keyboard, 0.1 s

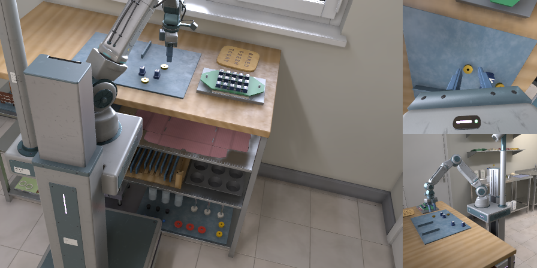R -30 898 1513, 0 100 -1, 10 0 -99, 37. Base. Camera 971, 7 65 76, 99 -11 0

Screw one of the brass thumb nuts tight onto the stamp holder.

> a3 f1 w2 q1
